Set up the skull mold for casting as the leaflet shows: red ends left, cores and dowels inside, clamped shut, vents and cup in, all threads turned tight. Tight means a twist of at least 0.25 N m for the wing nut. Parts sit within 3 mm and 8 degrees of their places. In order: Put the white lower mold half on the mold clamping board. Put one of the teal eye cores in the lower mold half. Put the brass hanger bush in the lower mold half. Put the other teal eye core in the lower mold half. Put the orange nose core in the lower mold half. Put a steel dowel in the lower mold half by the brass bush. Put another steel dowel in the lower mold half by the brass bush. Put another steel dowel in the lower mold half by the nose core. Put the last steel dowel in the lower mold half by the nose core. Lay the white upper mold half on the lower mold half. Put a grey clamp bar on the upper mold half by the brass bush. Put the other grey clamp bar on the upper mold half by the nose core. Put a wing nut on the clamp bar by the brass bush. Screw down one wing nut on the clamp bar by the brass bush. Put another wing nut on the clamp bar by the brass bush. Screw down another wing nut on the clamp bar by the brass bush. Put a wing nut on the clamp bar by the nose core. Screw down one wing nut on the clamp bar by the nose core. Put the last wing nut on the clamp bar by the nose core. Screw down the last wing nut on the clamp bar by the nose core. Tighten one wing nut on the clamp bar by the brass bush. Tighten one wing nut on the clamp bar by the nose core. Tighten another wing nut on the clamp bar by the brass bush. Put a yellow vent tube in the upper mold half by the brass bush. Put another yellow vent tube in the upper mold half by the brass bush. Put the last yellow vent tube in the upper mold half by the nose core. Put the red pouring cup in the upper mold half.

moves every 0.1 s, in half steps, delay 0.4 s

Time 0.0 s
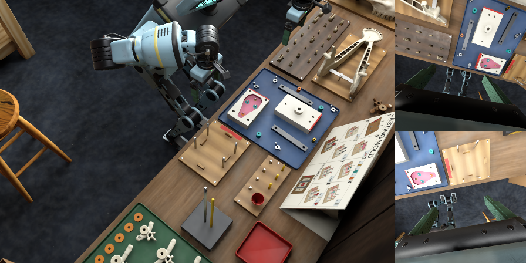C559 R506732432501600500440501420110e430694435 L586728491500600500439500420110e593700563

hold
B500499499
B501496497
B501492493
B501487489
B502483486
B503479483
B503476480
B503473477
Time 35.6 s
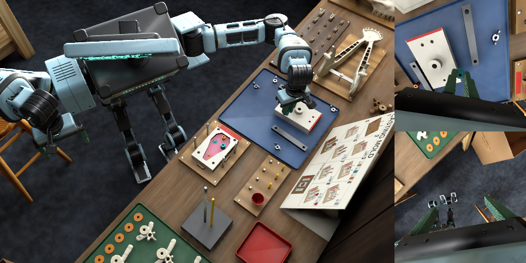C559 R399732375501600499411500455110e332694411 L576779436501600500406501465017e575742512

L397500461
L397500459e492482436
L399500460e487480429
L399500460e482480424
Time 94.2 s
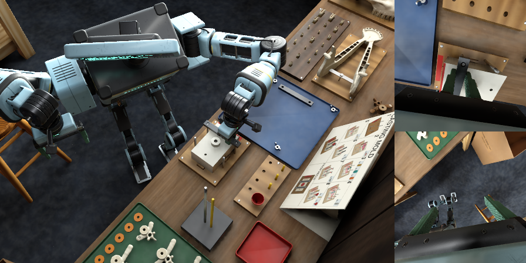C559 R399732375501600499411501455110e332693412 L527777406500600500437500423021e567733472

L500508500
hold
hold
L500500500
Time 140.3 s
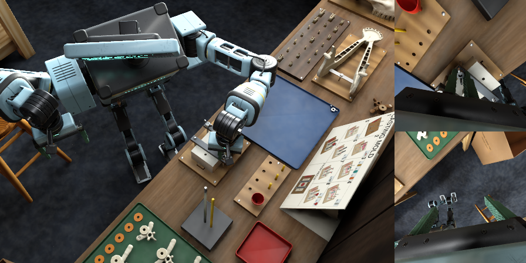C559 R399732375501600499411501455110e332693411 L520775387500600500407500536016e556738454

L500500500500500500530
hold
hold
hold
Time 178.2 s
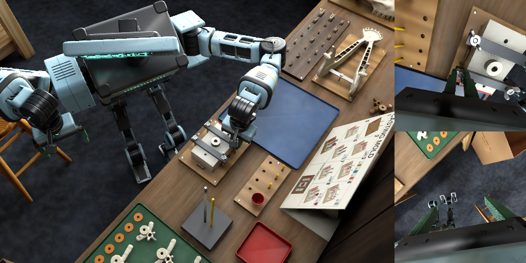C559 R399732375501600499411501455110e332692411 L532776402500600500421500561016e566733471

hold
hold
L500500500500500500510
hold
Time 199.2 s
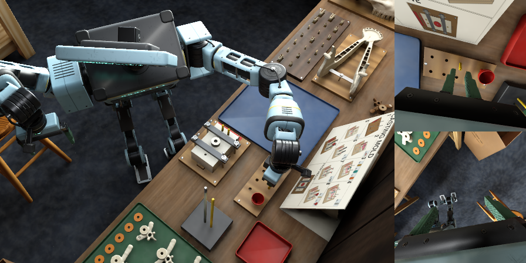C559 R387732376501600499405501468110e326694422 L561779366500600500438500421022e563735442

L500544500e507516505
L500542500e505512503
L500532500
L500518500
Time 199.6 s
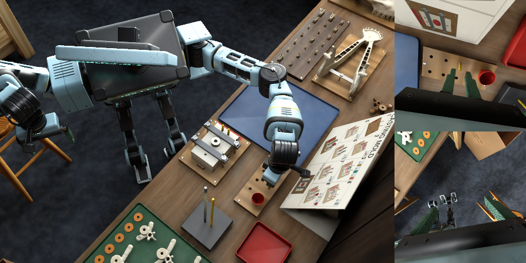C559 R387732376501600499405501468110e326694422 L561783366500600500439500421022e564738443

hold
hold
L500500500500500500478
hold
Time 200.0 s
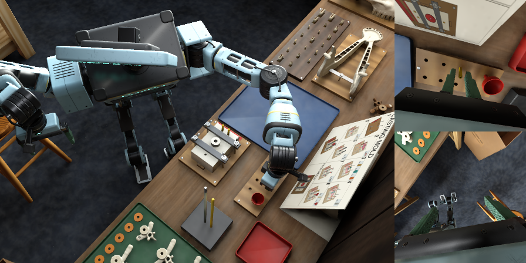C559 R387732376501600499405501468110e326694422 L561790366500600500439500421022e565740443

hold
hold
L500496500
L500482500
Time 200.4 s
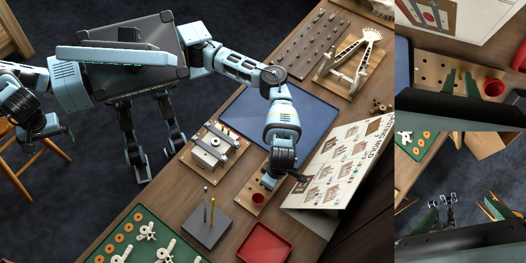C559 R387732376501600499405501468110e326694422 L561790366500600500439500421007e565740443

L496466501
L474456512
L450454523
L429448532
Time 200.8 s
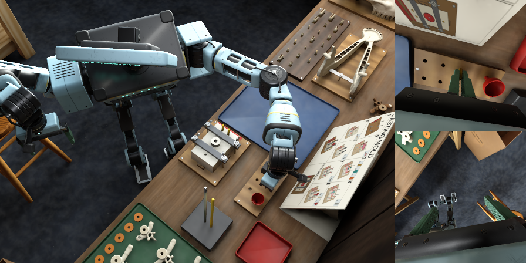C559 R387732376501600499405501468110e326694422 L561788366500600500439500421006e565739443

L418444538e504468518
L413442541e502466518
L411442542e495468507
L408442540e490468500
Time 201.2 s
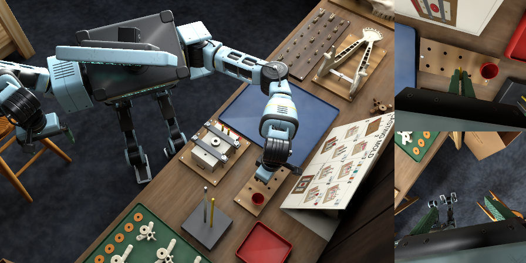C559 R387732376501600499405501468110e326694422 L550777372501600500439500421006e566735446

L409448542e487468499
L407466543e487474495
L409490542e488484492
L412518539e492496490
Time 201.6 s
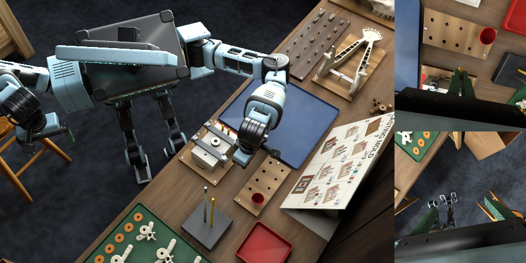C559 R387732377501600499405500468110e326694422 L533766380501600500439500421006e565728448

L418538538e491502486
L437538530
L459530519
L479516509
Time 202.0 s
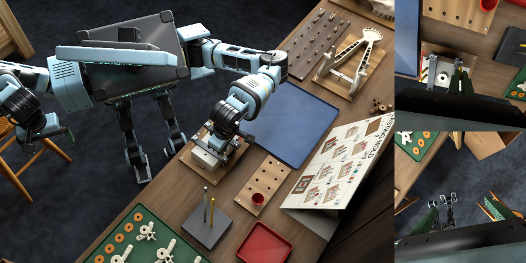C559 R387732377501600499405501468110e326694422 L514763389501600500439500421006e563724447

hold
hold
hold
L502502500
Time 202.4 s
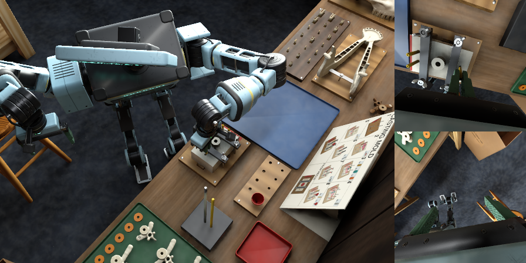C559 R387732376501600499405501468110e326694422 L504770394500600500439500421006e561725444

L502506500
L500510500
L500512500
L500512500
L500510500
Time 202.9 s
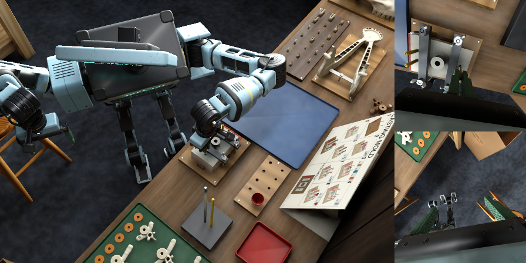C559 R387732376501600499405501468110e326694422 L504771394500600500439500421006e562725444

L500508500
L500508500
L502510500
L502510500
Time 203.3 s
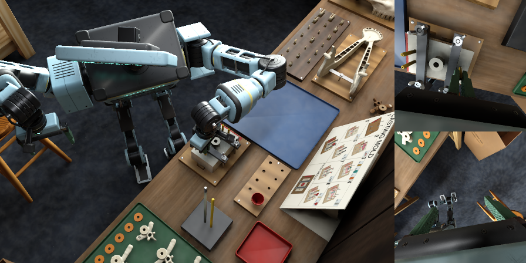C559 R387732376501600499405501468110e326694422 L504773394500600500439500421006e562727444

L500510500
L500510500
L500510500
L500506500
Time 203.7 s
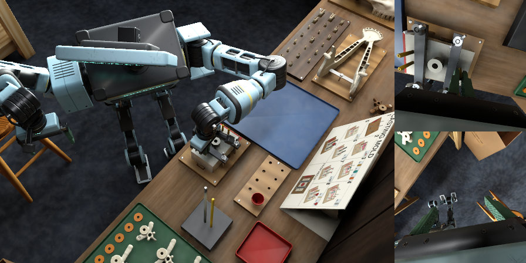C559 R387732377501600499405501468110e326694422 L504775394500600500439500421006e562728444

hold
hold
L500500500
hold
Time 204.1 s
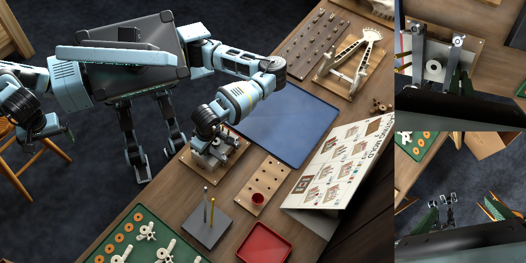C559 R387732376501600499405501468110e326694422 L504776394500600500439500421006e562728444

hold
hold
L500500500500500500510
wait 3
L500498500
L500490500
